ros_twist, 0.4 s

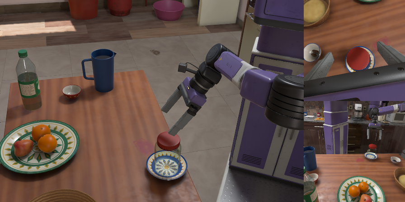R 467 -435 228, 28 -49 -83, -87 -49 0, 110. Camera 1371 -189 964, -77 -26 -58, -34 94 3

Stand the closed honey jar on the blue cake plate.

finished: true
